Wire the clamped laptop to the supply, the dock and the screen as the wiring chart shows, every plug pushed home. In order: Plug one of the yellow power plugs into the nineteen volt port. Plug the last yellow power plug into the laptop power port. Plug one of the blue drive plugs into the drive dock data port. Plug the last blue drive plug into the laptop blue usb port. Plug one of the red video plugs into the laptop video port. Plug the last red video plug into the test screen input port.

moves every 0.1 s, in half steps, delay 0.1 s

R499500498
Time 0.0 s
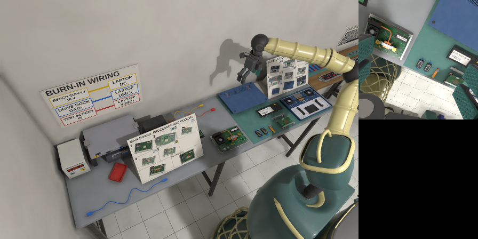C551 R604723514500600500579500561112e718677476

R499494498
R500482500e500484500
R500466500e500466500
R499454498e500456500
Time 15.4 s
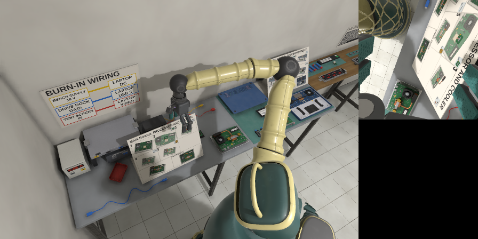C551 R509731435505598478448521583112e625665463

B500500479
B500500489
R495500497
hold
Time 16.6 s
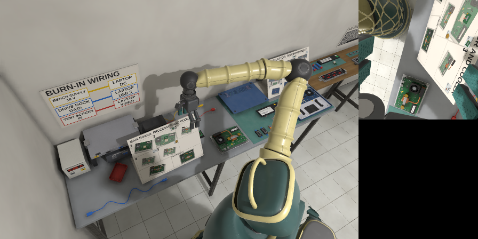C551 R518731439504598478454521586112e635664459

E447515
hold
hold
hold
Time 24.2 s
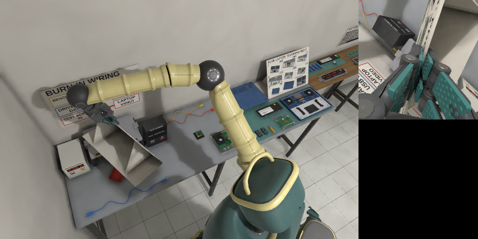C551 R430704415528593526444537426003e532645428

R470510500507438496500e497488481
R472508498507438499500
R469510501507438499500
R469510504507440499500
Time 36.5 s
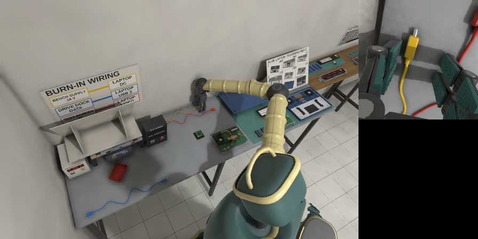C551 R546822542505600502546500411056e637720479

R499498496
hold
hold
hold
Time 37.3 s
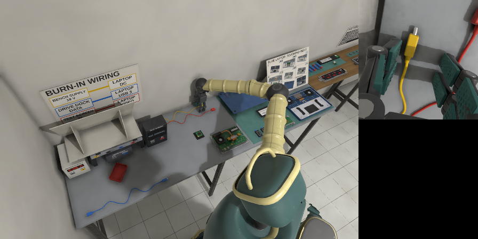C551 R546822542505600502546500411056e637720479

R500502497500500500460
R499504498500500500464
hold
R500502500
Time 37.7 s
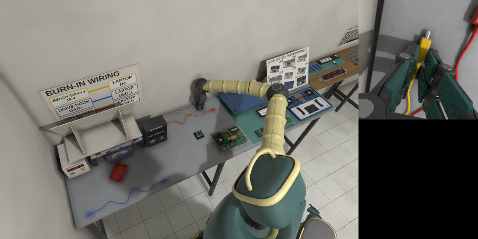C551 R546822541505600502546500411011e637720479

hold
hold
hold
R506472489
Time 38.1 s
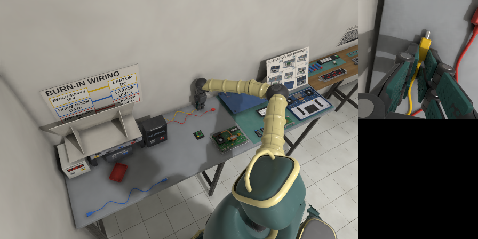C551 R546822542505600502546500411011e637720479

R514438480
R521396476500496500500
R528366478500490500500
R531348486499482499500
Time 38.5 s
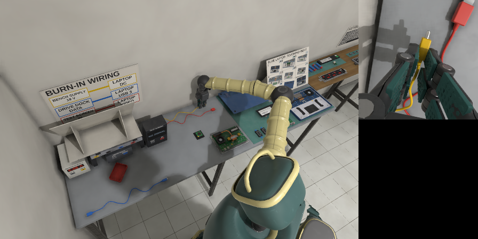C551 R549809538504600503547500412011e646722476

R534342494499478499500
R529336488500474497500
R523342469499472496500
R503356431499472496500
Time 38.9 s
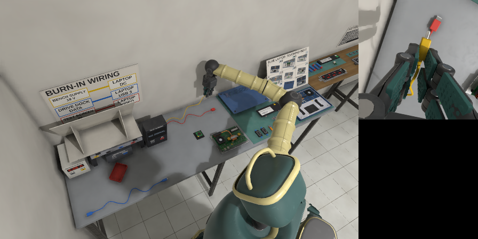C551 R556777537503600504560501420011e656727471

R480382390500472497500
R459414360500472497500
R446444342499474498500
R438464336499478498500
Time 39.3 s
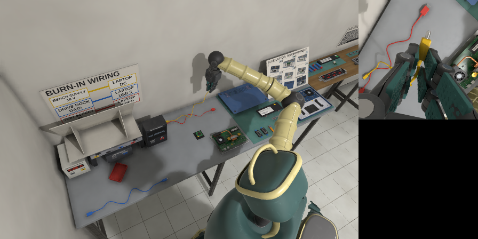C551 R555752518503600505575501434011e658726470

R435474336499480499500
R437478337497480500500
R438480339496480501500
R437482344496480501500
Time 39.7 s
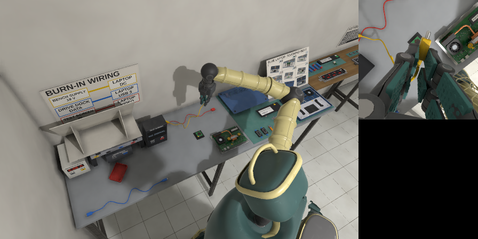C551 R542746484503600507585501447011e653717472

R433486348497480500500e458446510
R427490357496480501500e439430509
R422496366496480501500e422414505
R417500379497480503500e401404499
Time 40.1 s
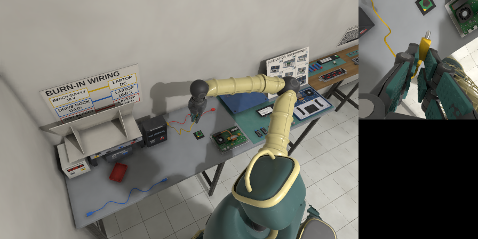C551 R527743450503600507592500460011e640700474

R413506390495480504500
R404508390494482502500
R392506387497482503500
R386508390499482501500
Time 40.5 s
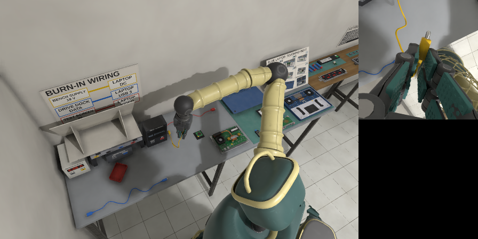C551 R508743425502600506596499473011e615677472

R386510392499482501500e343440468
R387514397499480501500e340454460
R382514393497480503500e339464450
R377512385497480503500e339472439
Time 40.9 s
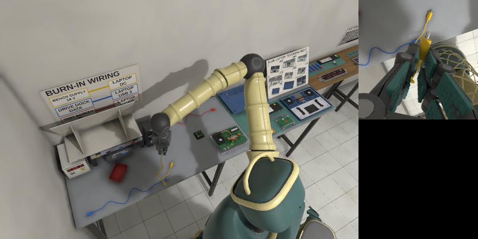C551 R484746402502600507599499487011e580663465

R376512380500480503500e340482430
R377512385500480503500e346492425
R377512387497480503500
R375514386497480503500
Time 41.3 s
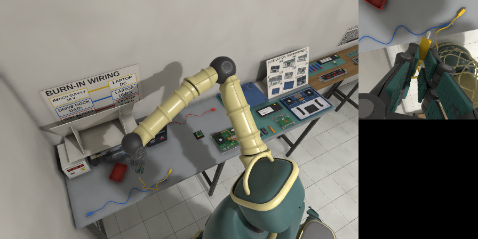C551 R458748378501600507600499501011e545658450

R376514383500480503500
R374518387500480503500
R370528398500478503500
R369548427500478503500
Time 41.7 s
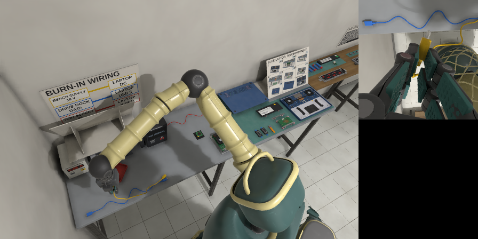C551 R431751355500600507599499515011e516662430

R370576468498478504500
R383598515498480504500
R408610562500484503500
R429614592500486503500e475582522
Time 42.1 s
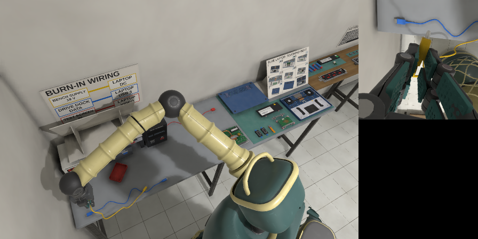C551 R404766347500600506595499531011e495678417

R441614603500488503500e485578529
R445614607500488503500
R444616608501490504500
R446608609503492503500
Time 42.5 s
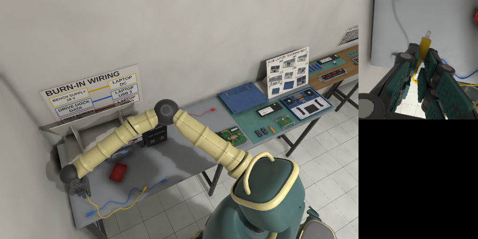C551 R390790368499600505592499540011e491696422

R450590600501492502500
R456566587501494502500
R467540566
R479520543
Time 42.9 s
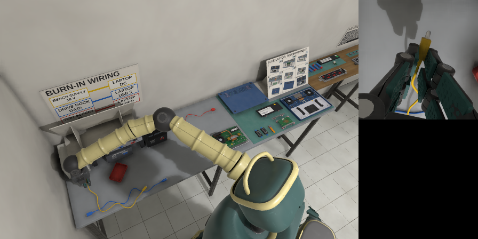C551 R380810389498600505589499545011e488714425

R490506519
hold
hold
hold
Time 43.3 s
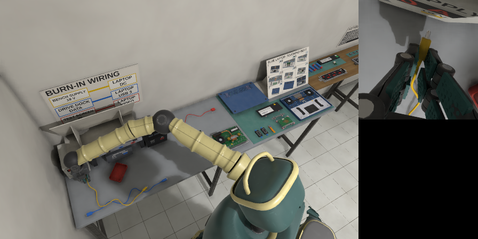C551 R377812395497600506589500545011e488717425

hold
R501500501
R503502503
R503502503
hold
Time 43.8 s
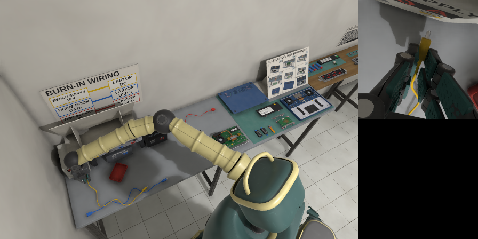C551 R377813396497600506589500545011e488717426

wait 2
R499498501
R494498502
R491496502
R491498502500498500500
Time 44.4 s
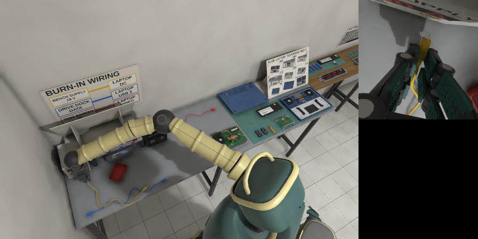C551 R377813396497600506589500545011e488717426

R493498507
R494498508
R495498510
R495500510
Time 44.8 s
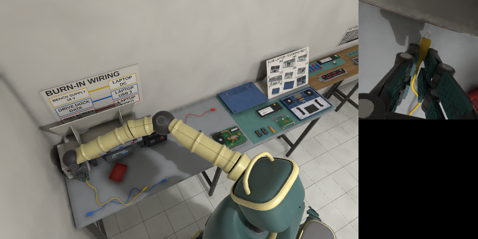C551 R375812397497600506589500546011e487718425

R494500511
R494500511
R494498511
R494498511
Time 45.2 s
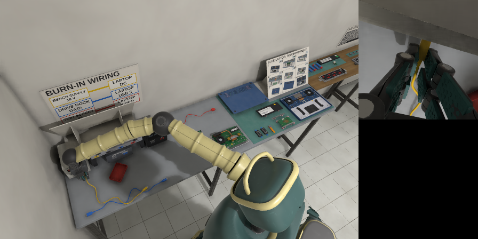C551 R374812399498600505589500545011e487719424

R492498515
R490498519503500503500
R490500519
R487500522
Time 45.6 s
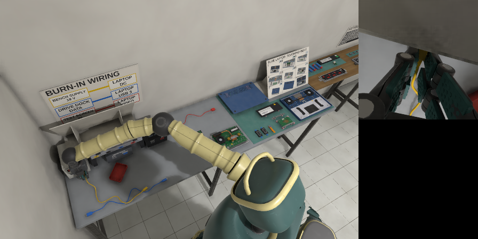C551 R374812400498600504589499545011e486720424

R490498519
R500500500501500502500
hold
hold
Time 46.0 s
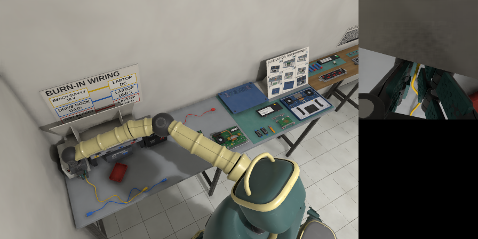C551 R373812401498600505589500545011e487720424

hold
hold
hold
R500498500501500501500
R501498499
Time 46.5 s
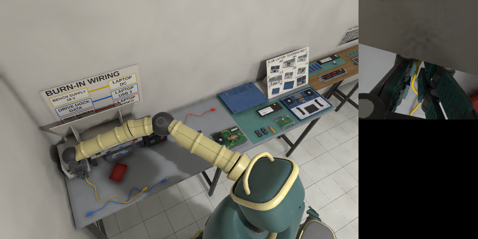C551 R373812401498600505589500545011e487720425

R501498499501500501500
hold
hold
R501498499500500500512
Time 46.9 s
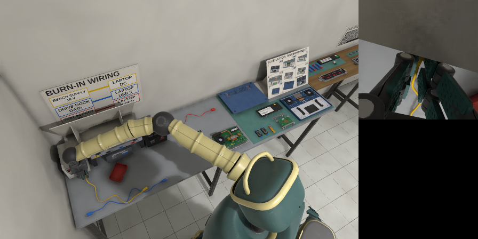C551 R373812401497600505589500545011e487719425

hold
hold
hold
R505494490
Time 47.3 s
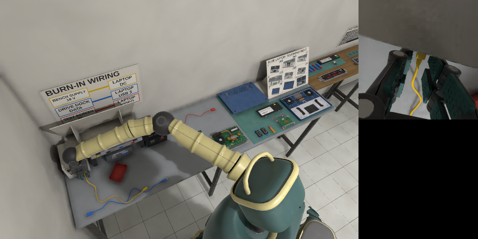C551 R373812401497600505589500545023e487719425

R513480475
R531466462500510500500
R555462454500524500500
R581472458500540500504
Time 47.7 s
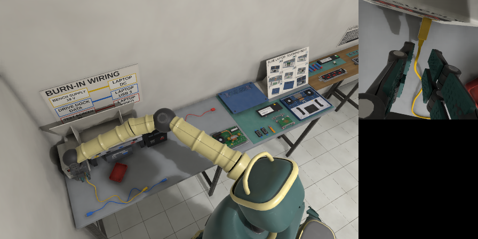C551 R378807395497600506591501540023e489715426

R597486473499556499500
R603496484499564499500
R604500485499568499503e546442534
R604498485497568497505
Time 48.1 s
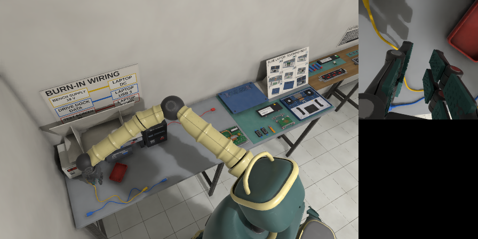C551 R399805389499600507600501500029e497702434

R604498485497568497500
R604500485499568498503
R606500487499568498500
R607502485499566498500
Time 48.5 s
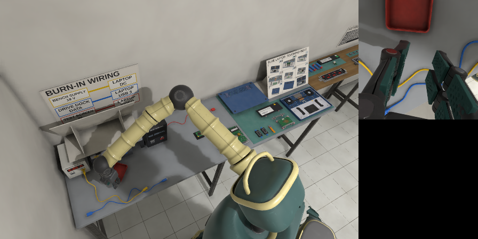C551 R421805386502600506587502451035e507690440

R610508483497564500500
R609518484497554497503
R600528486497536497500
R580530488499520498500e519484507
